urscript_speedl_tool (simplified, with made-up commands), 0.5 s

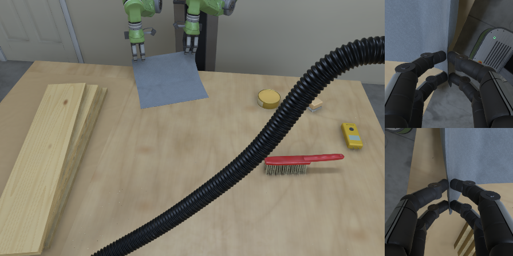R -258 811 1249, -2 99 -10, 26 -9 -96, 0, tips 18 -6 148, 18 9 148, -18 8 148, -18 -7 148. L -18 810 1312, -12 98 -16, -27 13 96, 0, tips 18 4 147, 18 -11 147, -18 -8 147, -18 7 148. Camera 1784, 0 72 69, 100 0 0

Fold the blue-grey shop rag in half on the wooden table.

right: speedl(in_tool([-0.005, 0.085, -0.081, 0.17, 0.07, 0.00]), a=5)
right: rq_move(255)
right: set_thumb([0.000, 0.000, 0.000])
right: set_index([0.000, 0.000, 0.000])
right: set_middle([0.000, 0.000, 0.000])
right: set_ring([0.000, 0.000, 0.000])
left: speedl(in_tool([0.015, -0.088, -0.077, 0.16, 0.09, 0.02]), a=5)
left: rq_move(254)
left: set_thumb([0.000, 0.000, 0.000])
left: set_index([0.000, 0.000, 0.000])
left: set_middle([0.000, 0.000, 0.000])
left: set_ring([0.000, 0.000, 0.000])
